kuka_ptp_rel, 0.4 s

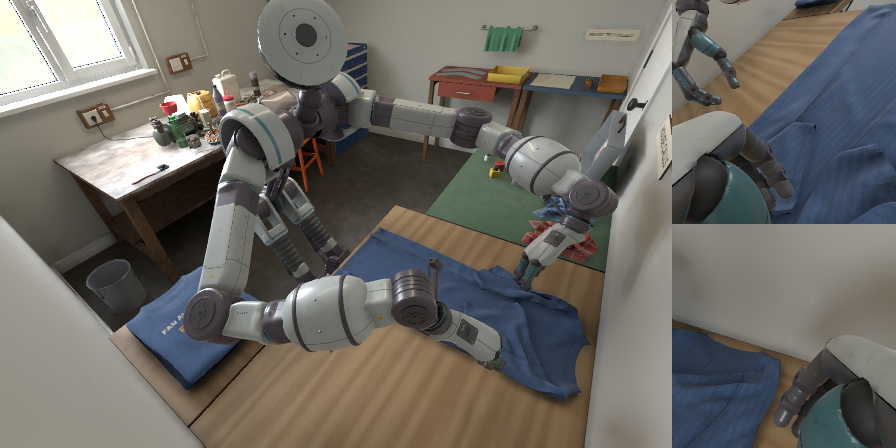R joints 75 52 -39 102 59 -66 41, 806 -259 105, 0 34 -94, 100 2 0, 30, tips 21 33 153, 30 83 155, 5 84 155. L joints 112 24 -85 58 119 -78 -79, 857 51 84, 0 0 -100, 31 95 0, 38, tips 21 -29 153, 30 -87 154, 6 -87 154. Torso joints 396. Base. Camera 836 -713 797, -52 58 -63, 79 61 -8

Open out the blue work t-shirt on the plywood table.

R: PTP_REL {A1 0.17, A2 0.03, A3 0.09, A4 -0.04, A5 0.16, A6 -0.08, A7 -0.08}
R: GRIP(30.0)
L: PTP_REL {A1 -0.61, A2 10.19, A3 -0.78, A4 14.42, A5 -1.42, A6 6.04, A7 8.27}
L: GRIP(43.2)
L: SET_thumb({thumb_x 0.4, thumb_y 2.3, thumb_z 0.0})
L: SET_index({index_x 0.0, index_y -2.3, index_z 0.0})
L: SET_middle({middle_x 0.0, middle_y -1.1, middle_z 0.0})
SET_torso({t1 -1.8})
